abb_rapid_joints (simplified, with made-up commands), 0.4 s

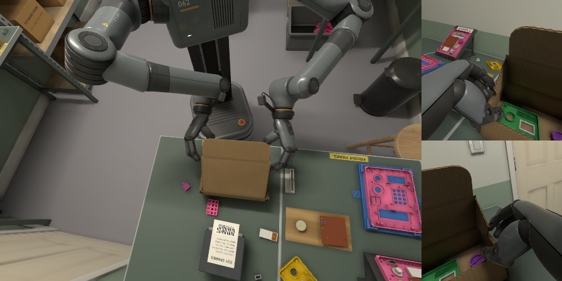R joints 102 42 -115 123 -150 101 13, 528 -118 889, 80 18 -57, 39 -88 26, 31, tips 18 25 123, 26 75 125, 6 70 125, -14 68 121. L joints 35 59 -41 116 -157 47 -74, 598 66 892, 38 -63 -67, -91 -38 -16, 32, tips 18 -22 123, 26 -73 124, 6 -69 124, -14 -68 121. Torso joints 580. Base. Camera 743 -70 1523, -38 -4 -92, 22 97 -13
T_ROB_R: MoveAbsJ [102.4,41.5,-115.3,123.1,-149.7,101.2,13.0], v10, fine, tool0;
T_ROB_R: g_MoveTo 31.0;
T_ROB_R: Set_thumb [17.6,24.9,123.2];
T_ROB_R: Set_index [26.1,74.7,124.8];
T_ROB_R: Set_middle [5.6,70.0,124.7];
T_ROB_R: Set_ring [-14.5,68.2,120.7];
T_ROB_L: MoveAbsJ [35.3,59.3,-41.2,115.8,-157.4,46.8,-74.3], v10, fine, tool0;
T_ROB_L: g_MoveTo 31.9;
T_ROB_L: Set_thumb [17.7,-22.4,123.3];
T_ROB_L: Set_index [25.9,-72.8,123.9];
T_ROB_L: Set_middle [5.6,-68.9,124.2];
T_ROB_L: Set_ring [-14.4,-67.8,120.7];
Set_torso [579.7];
Set_base [0.0,0.0,0.0];

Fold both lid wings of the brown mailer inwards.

T_ROB_R: MoveAbsJ [103.6,41.0,-116.7,124.7,-148.8,101.7,14.9], v30, fine, tool0;
T_ROB_R: g_MoveTo 31.4;
T_ROB_R: Set_thumb [17.7,23.7,123.1];
T_ROB_R: Set_index [26.0,75.0,124.3];
T_ROB_R: Set_middle [5.6,69.7,124.5];
T_ROB_R: Set_ring [-14.5,70.2,120.7];
T_ROB_L: MoveAbsJ [34.4,61.0,-40.6,116.9,-156.9,46.1,-74.1], v20, fine, tool0;
T_ROB_L: g_MoveTo 30.9;
T_ROB_L: Set_thumb [17.1,-24.9,124.4];
T_ROB_L: Set_index [25.9,-75.1,125.1];
T_ROB_L: Set_middle [5.6,-67.9,124.8];
T_ROB_L: Set_ring [-14.6,-68.4,120.9];
Set_torso [581.6];
